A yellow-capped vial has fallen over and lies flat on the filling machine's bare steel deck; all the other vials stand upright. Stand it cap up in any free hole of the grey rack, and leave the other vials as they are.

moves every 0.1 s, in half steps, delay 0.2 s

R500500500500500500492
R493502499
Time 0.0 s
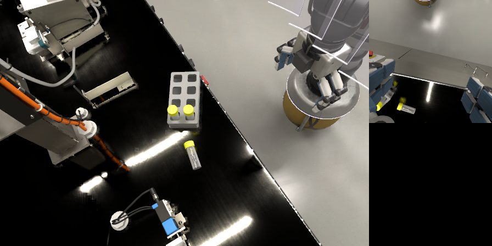C566 R550642333500600500549500413120e596536386

R480506495500498500484
R460510490499490504500
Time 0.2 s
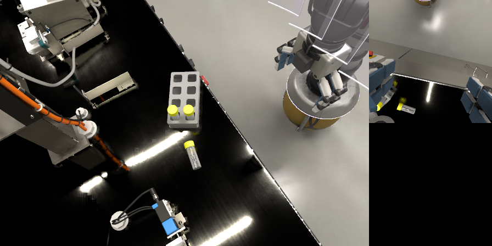C566 R550642332500600500549500413117e596536386

R439516487498482509487
R429518486498472511500
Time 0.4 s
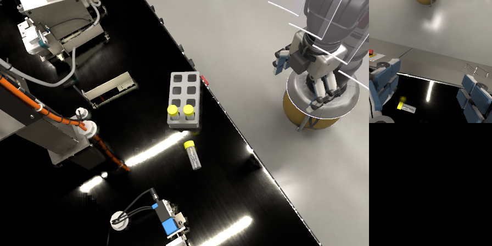C566 R548643332500600500550500414103e595537386

R430520488496468513486
R439518487495466514500
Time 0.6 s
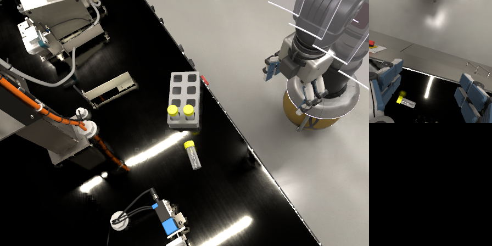C566 R541644331496600499557501418097e592539385

R444516490496464516488
R447514490496464516500
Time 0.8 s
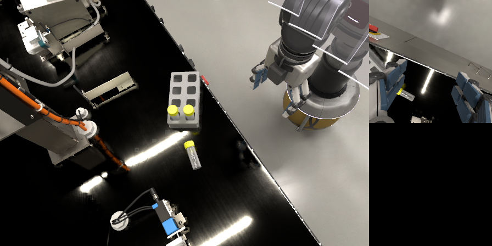C566 R535646330494600498564502423090e589543383

R449516488496464516486
R450514489495464517500
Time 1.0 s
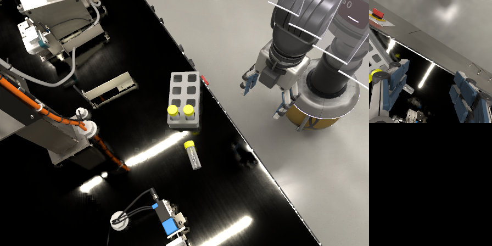C566 R528648328488599495575506434080e587545383

R453514492495464517486
R456516492496464516500
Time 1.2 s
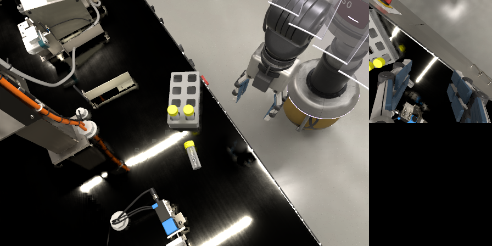C566 R523650327483598492582509444071e585546383

R456518489495464514487
R456518489495464514500
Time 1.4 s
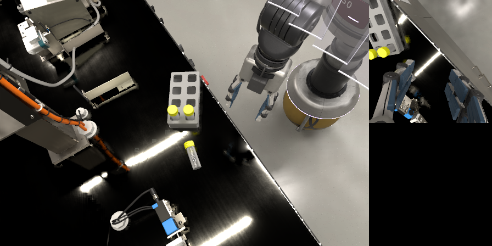C566 R519651327480597489587512452066e584548383

R456520492496466516487
R456520492496466516500
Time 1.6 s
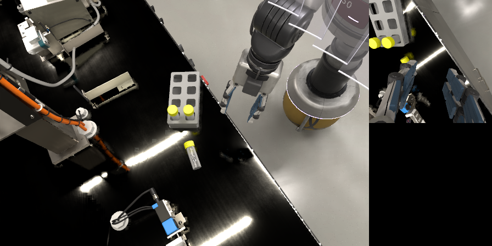C566 R514653325476596484593517467054e582549383

R457522491496464516486
R457524491495464514500
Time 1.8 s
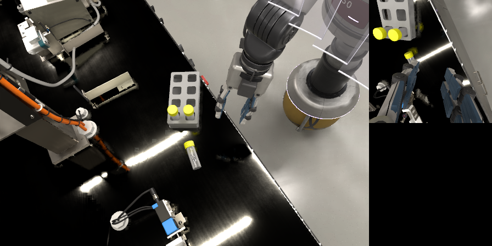C566 R509655324473594480595522478046e580551384

R456528489495464514500
R456532489495466514500
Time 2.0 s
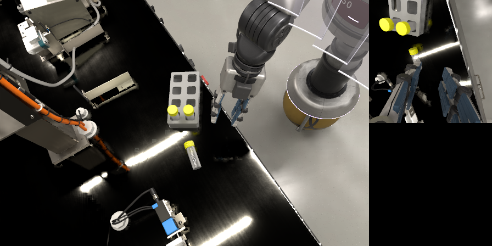C566 R505657323471593475596527490037e578554384

R457534488495466514500
R457540488495468514500
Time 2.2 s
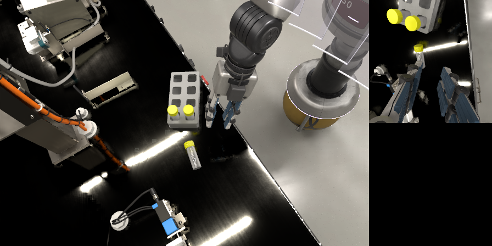C566 R500660323471591470595531502036e575557385

R454546488496468513500
R456556486498472511500
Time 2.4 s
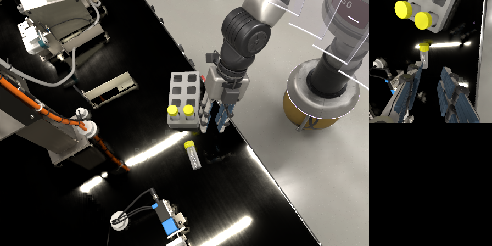C566 R496664321470589465592536512036e572562385

R458560486498478509500
R471554487497488506500
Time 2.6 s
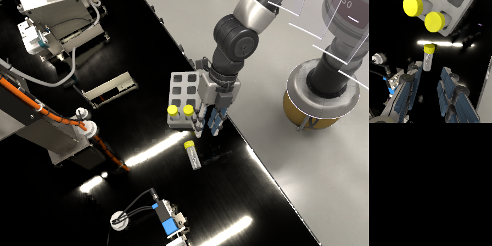C566 R491669320470587461589540522036e568568385

R481538491497494503500
R491518495
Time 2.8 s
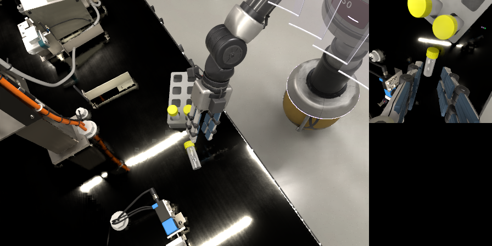C566 R487675319471586459586542528036e565576385

R496506499499500501500
hold
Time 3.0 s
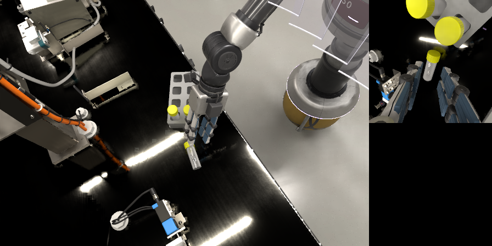C566 R486678318471586458585543529036e564581385

hold
R501502499
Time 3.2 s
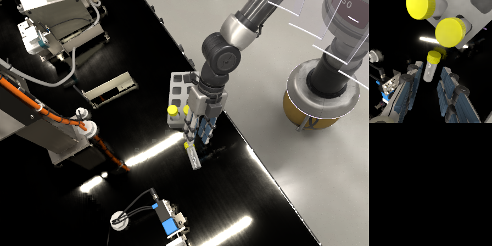C566 R485679318470585457585544529036e563582385

R497512497
R494524495
R488536492
